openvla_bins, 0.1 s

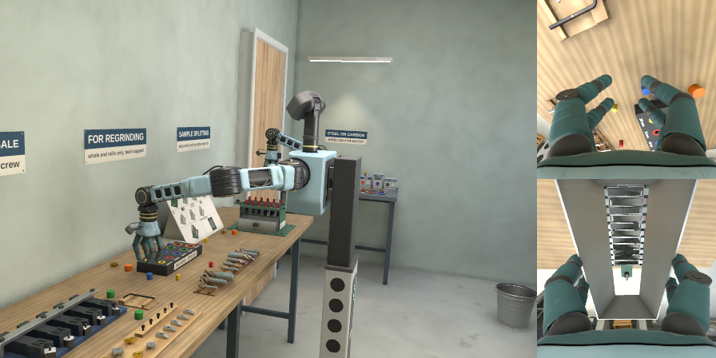R 12 -23 2448, -5 99 14, 29 -12 95, 111, tips 19 -63 131, 19 65 131, -19 65 130, -19 -63 131. L -424 275 1579, -5 99 14, -80 -12 58, 37, tips 18 26 131, 19 -27 131, -19 -26 131, -19 26 131. Base. Camera 623, 5 -99 -14

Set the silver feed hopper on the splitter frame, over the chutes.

124 134 130 128 128 128 220 128 128 128 128 128 128 128 128 128 128 128 128 128 128 128 128 128 128 84 128 128 128 128 128 128 128 128 128 128 128 128 128 128 128
